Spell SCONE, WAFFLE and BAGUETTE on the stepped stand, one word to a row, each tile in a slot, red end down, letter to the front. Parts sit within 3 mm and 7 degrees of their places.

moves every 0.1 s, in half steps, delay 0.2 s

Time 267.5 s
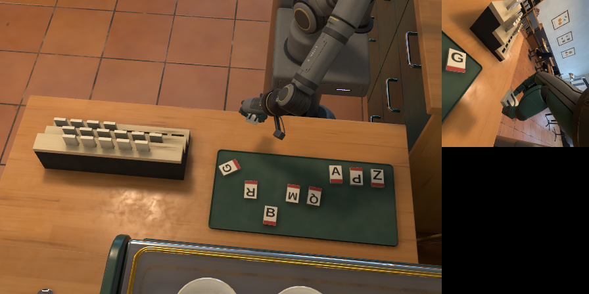C560 R523806452506598520407498537017t514519604i512559605m506538552e588719486

R346492508445490527500t501517496
R348494508443488527500t501516496i503484496
R348496508441488527500
R352498510441486527500
R354502510441482527500t501518495i502482495
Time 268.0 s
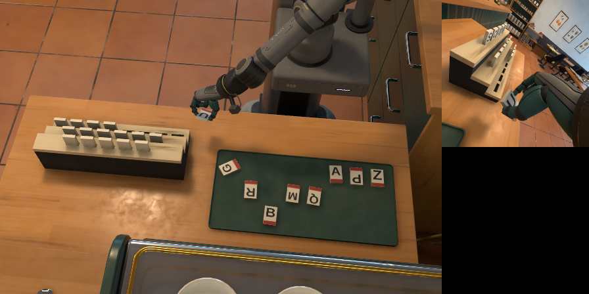C560 R489805453488597480406495533018t514518604i513559605m506538552e580717487

R360504509439480528500t501520494i502481494e377528479
R364508509437478526500e364546481
R374514509435476522500i502480494e358568481
R382524507434474518500
R398532507438474514500
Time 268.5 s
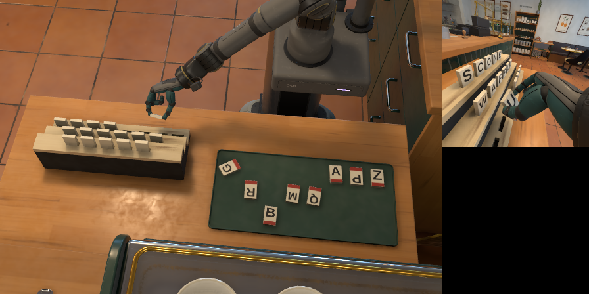C560 R458805454476575438404489524017t513519604i513560605m506538552e557722481

R418538506448476511500
R444540503462480507500
R468536501478486505500t501518495i503481494
R486528498
Rt501512497i502488497
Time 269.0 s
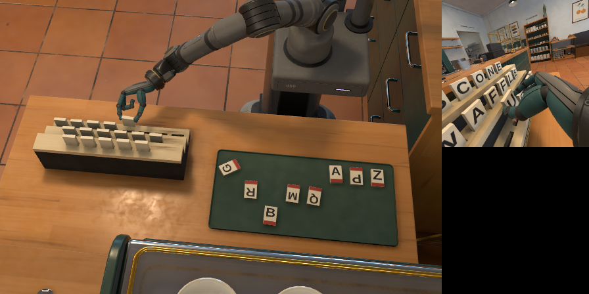C560 R439811455484544412401488511017t513519604i512559605m506538552e529741481

Rt500507499i501493499
hold
Rt500509498i501492498
Rt500511498i501489498
hold
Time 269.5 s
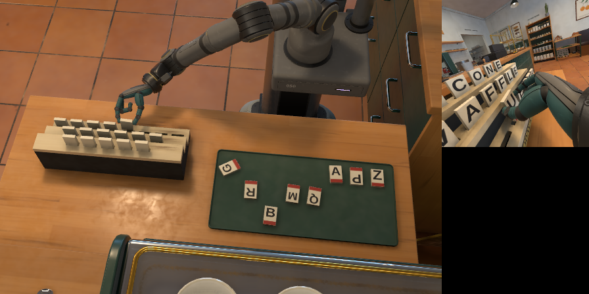C560 R438814455486542410401488510019t513518604i513560605m506538552e525746482

Rt501513498i501488498
Ri502488497
Rt501512498
Rt501510498i502489498
Rt501510498i501491498
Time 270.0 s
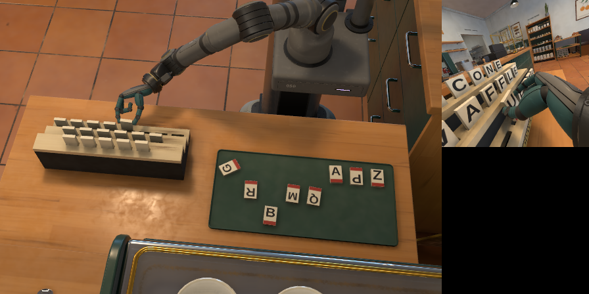C560 R438814455486542410401488510018t513518605i512560605m506538552e525746482

hold
Rt501509498
R502500498
hold
Rt501510498
Ri501490498
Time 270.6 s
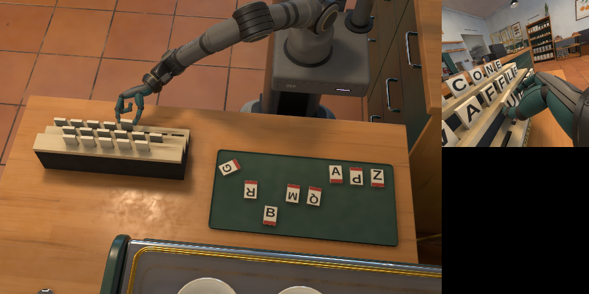C560 R439814455486542410401488510018t513518604i513560605m506538552e525746482

Rt501511498
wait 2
R500500500494500500500
R500502500488500502500
R500504500482500502500
R500504500482500504500
R502504500484500502500
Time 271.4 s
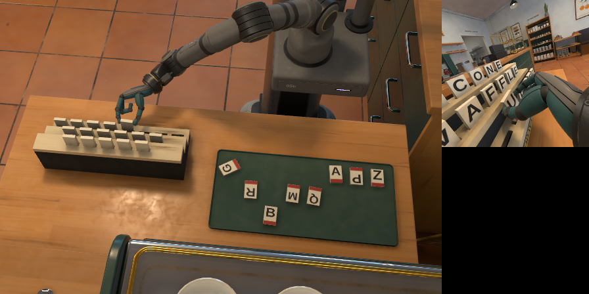C560 R439814454486539409401488510018t513518604i512560605m506538552e525746482

R502504500490500502500
R502504498
R502506498
R504508498
R504508500
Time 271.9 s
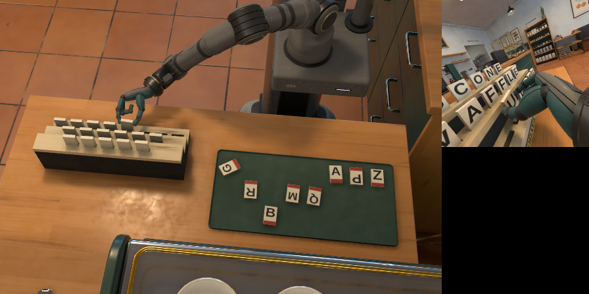C560 R439815454485529406402487511018t513518604i512560605m506538552e522749483

R502508500500500498500
R500508500500500494500
R496510500500500490500
R494510500498500486500
R494510500498500486500
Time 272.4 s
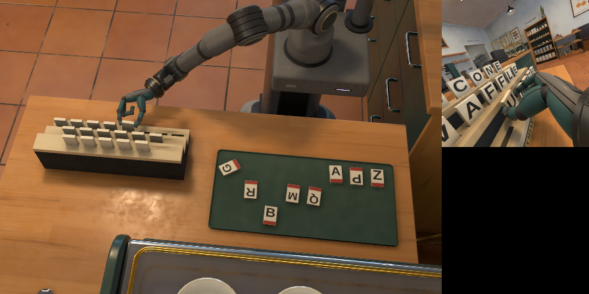C560 R439816454485529406401487511018t513518604i512560605m506538552e522750483

R496510500500500486500
R498508498500500490500
R498504498500500494500
hold
hold
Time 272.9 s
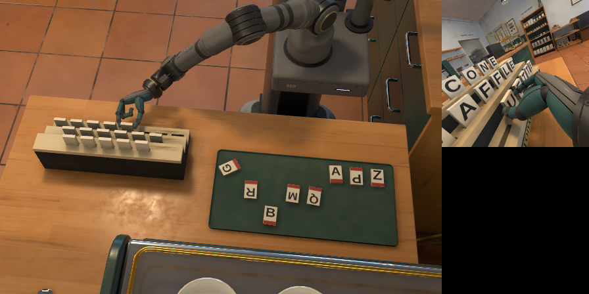C560 R438819455488530405401497511018t513518604i512560605m506538552e521751484

R500500500
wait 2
Rt501505499i501495499
Rt500501500i500499500
Rt500499500i500501500
Rt500498500i500501500
Rt500498500i500502500
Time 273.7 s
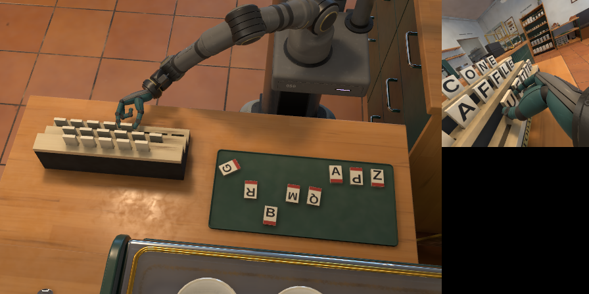C560 R438819454489530405401499511020t513517605i512561606m506538552e521751484

Rt500497500i500503500
Rt500497500i500503500
Rt500498500m500499504
hold
hold
hold
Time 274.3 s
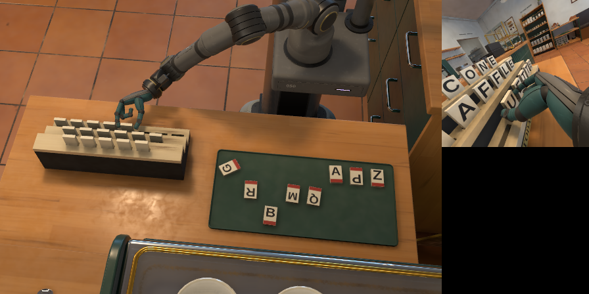C560 R438819454489530405401499511025t513513605i512564606m506538553e521751484

hold
R500498502
R502498510i500501500e500500498
R506490520502498500500e502494500
R513478532508494498500
R525462529520494498500m500500502
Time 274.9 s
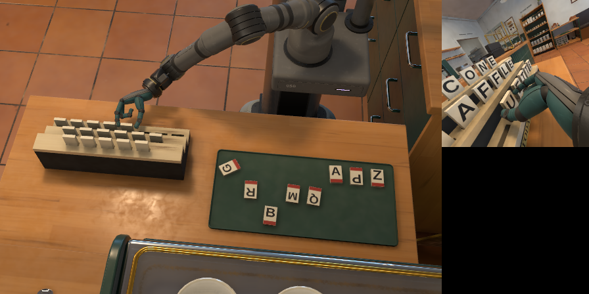C560 R438819455489530405401499511025t513513605i512565606m506537556e521751484

R542448513534496497500m500499504
R562442488548500495500m500500504
R579444468554506495500t500501500m500500503
R589454458556512493500m500500502e632400487
R593464450554518491500
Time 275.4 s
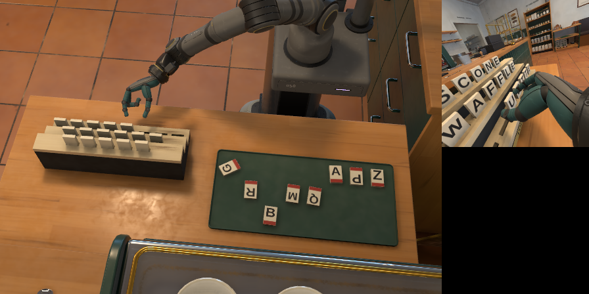C560 R446811459492550414400499509025t513513605i512565606m506537560e529739483

R593474448552522491500
R591480448550524489500m500500501
R589488448548528487500
R589492448546530485500
R589496448544532485500
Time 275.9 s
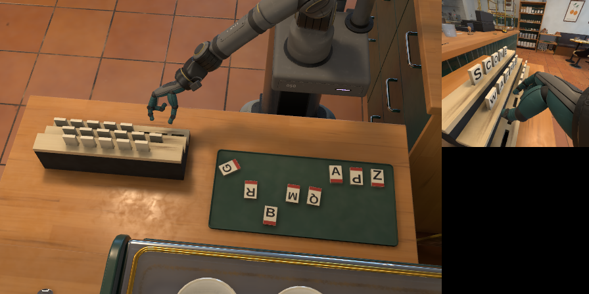C560 R466805449485579441403499523024t513514605i512565606m506536562e556721483

R589500448542534483500
R589504448542538481500
R591510448541542477500
R593516448539546473500
R593526450539550469500
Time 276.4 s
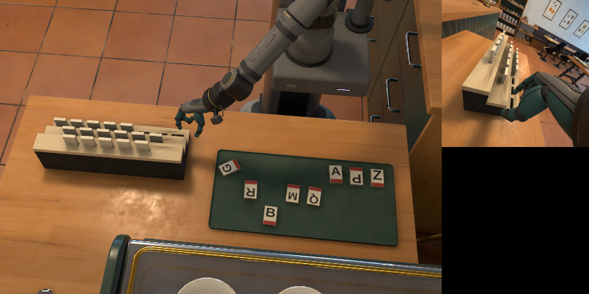C560 R485805439485595473412500548024t513514605i512565606m506536562e567718484

R589536452535554467500
R587546456533558463500
R575554462527558465500
R559560473519550470500
R542558481512538480500
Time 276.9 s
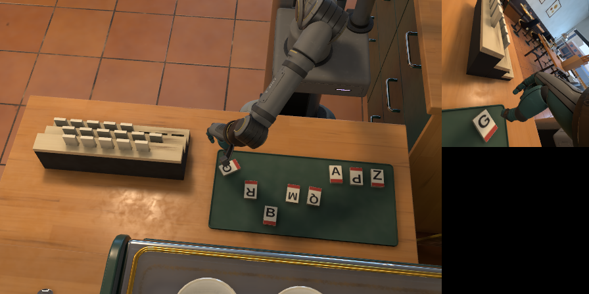C560 R505812430504600503438500578024t513514605i512565606m506536562e566732469

R524548491506524488500
R510532496
R502516500
hold
hold
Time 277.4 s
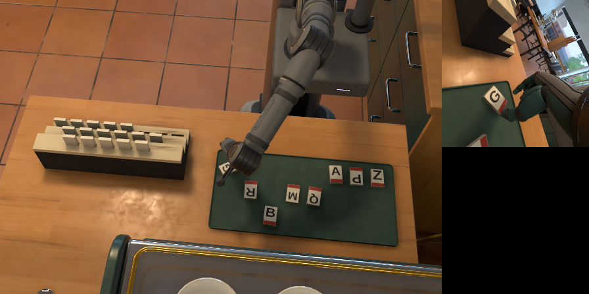C560 R513822427517598508457500590024t513514605i512565606m506536562e560746461

hold
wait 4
R492506498t500498500i500502500
R484512494
R478522491500498500500
R476526489
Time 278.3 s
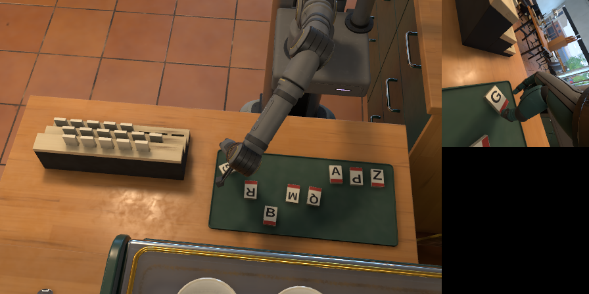C560 R513822427517598508457500590025t513514605i512566606m506536562e560747460

R480528490500498500500
R486526492
R492522496
R496516498
hold
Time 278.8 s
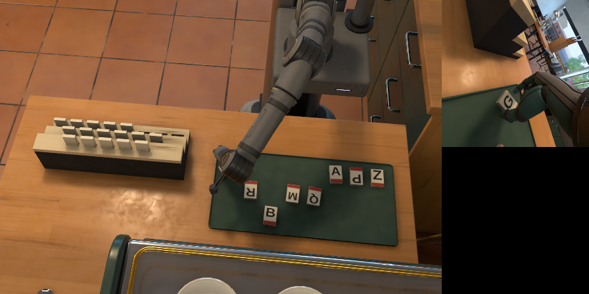C560 R508828425517598509456500590027t513512605i512567605m506536562e556753459

R500504500
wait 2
Rt500505500i500495500
hold
Rt500505500
Rt501505500i501494500
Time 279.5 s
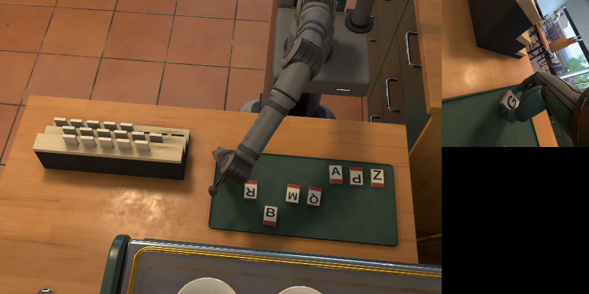C560 R508830424517598508456500590025t512514605i512566606m506536562e555755458

Rt501505500i501494500
hold
Rt501507498i501492498
Rt502520495i503479494m500500498
Rt503530489i505470488m500500497
Rt503529490i504472489
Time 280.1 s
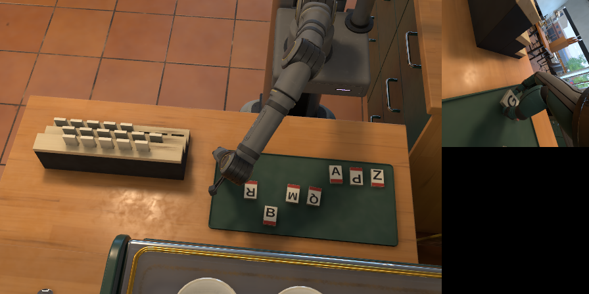C560 R508830425517598508456500590018t513518605i512561606m506536562e555755458

R500496500m500500497
R500490502t502521494i503479494m500500497
R498472500t503523493i499477493
R496450502500498500500t504516496i498484495m500500497
R488424506500488500500t504509498i500490498
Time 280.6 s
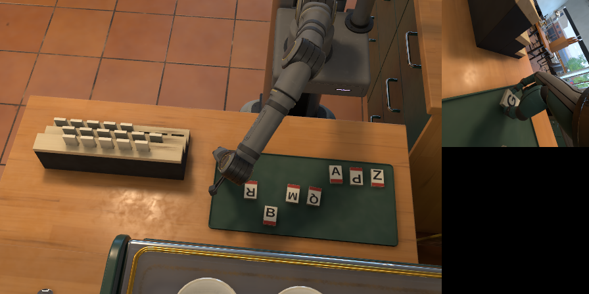C560 R508829424517598508456500590016t511519604i517559605m506537558e555754458

R474402513500476500500t502507499i501492499m500500497
R455396523498458502500i501493499
R435406532496444506500t500507499m500501499e515412548
R423424540488436514500
R419444544481436522500t499508498
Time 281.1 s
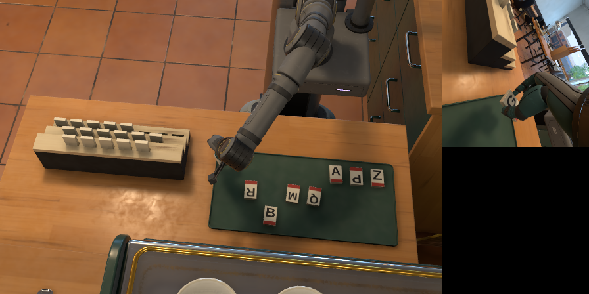C560 R504813426515598510445500583018t514518605i512560606m506537554e558744462

R423462546469440529500t499510498i501491498
R427476544461446531500t500512497i501489497m500500499
R431484544455452531500t501514497i502486496
R435492540453458527500t501517496i502483496
R439496540451462525500t502521494i503479494
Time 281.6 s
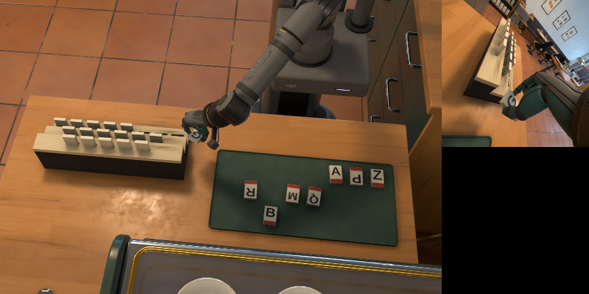C560 R486801435497600496413499550018t513518604i513560605m506538554e562724477

R441500535451466521500t502522493i503478493
R445502533448468519500t502522494i503479494
R447506531448472515500t502520495i503480494
R449508531448474515500t502519495i503481494
R447510531446478513500t501517495i502483495
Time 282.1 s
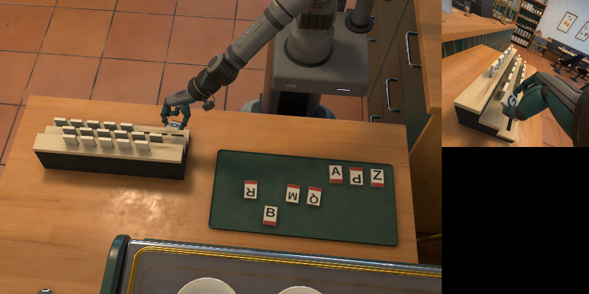C560 R472800442485590458403495524017t513519604i513559605m506537553e563717488

R447514531442480513500t501514496i501486496
R447518529438484514500t501515496i501485496e411562462
R447526529434488514500t501517496i502485496e399580462
R447536529430490514500t501518496i503483496
R453546527434494512500i503483495
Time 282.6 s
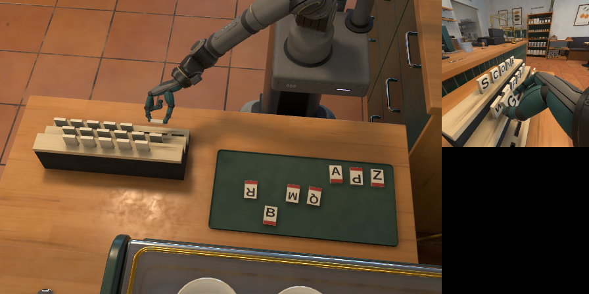C560 R462802448487567427401493511017t513518604i512559605m506537553e550724482

R463550523442496509500
R476548515460498507500t501517496i502483495
R488540508476498505500t501514497i502486497
R496528504490500502500t501510498i501491498
R500514500t501508499i501493499
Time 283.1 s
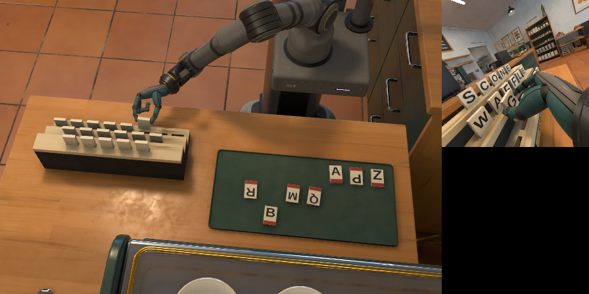C560 R451810453488523403401489510017t513518604i513559605m506537553e528744479

hold
Ri501492498
R500500498
hold
hold
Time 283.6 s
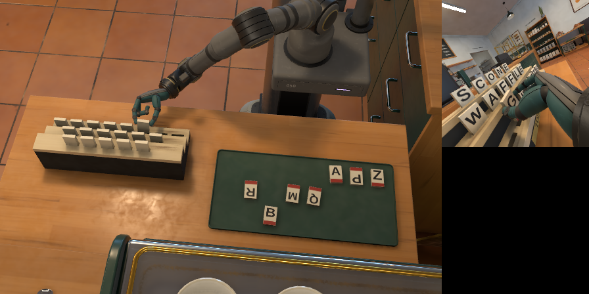C560 R450814454488518402401488510018t513518605i513560606m506537553e525749480

Rt501510498i501491498
Rt501511498i501490498
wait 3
R502502498502500502500
R502504498
R502506498502500502500
R502506500502500502500
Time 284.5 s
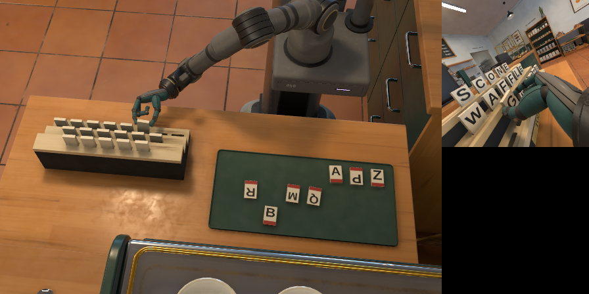C560 R450814453488519403401488510018t513518605i513560605m506537553e525749480

R502508500
R502508500
R502508498
R502508498
R502508500500500498500
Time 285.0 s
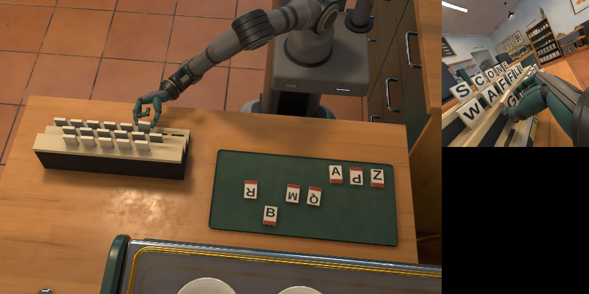C560 R451816453487520403401487510018t513518605i513560605m506537553e525750479

R500508500498500492500
R496508500498500486500
R494510500498500484500
R494510500500500486500
R496508500500500490500
